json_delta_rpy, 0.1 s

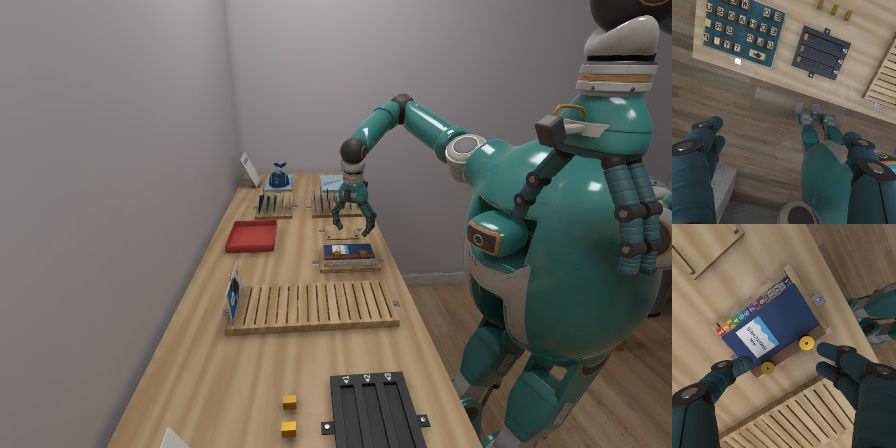R 312 -381 123, -2 0 -100, -67 74 2, 68, tips 0 -43 143, 12 43 145, -12 43 145. L 327 292 407, 0 0 -100, 0 -100 0, 126, tips 0 75 145, 12 -74 147, -12 -74 147. Base. Camera 707 560 580, -31 -86 -40, -94 34 0

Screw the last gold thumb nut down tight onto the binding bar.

{"right": {"position": {"x": 11.7, "y": -15.5, "z": 6.1}, "grip": 0.56}}
